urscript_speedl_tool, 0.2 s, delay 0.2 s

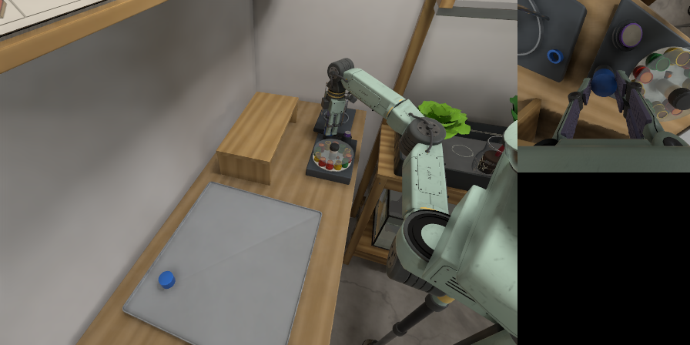R 276 664 916, 0 100 0, 12 0 -99, 38. Base. Camera 762, -2 71 70, 100 3 0

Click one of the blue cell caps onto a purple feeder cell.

speedl(in_tool([0.000, 0.000, 0.000, 0.01, 0.00, 0.00]), a=5)
rq_move(150)
set_base([0.000, 0.000, 0.00])
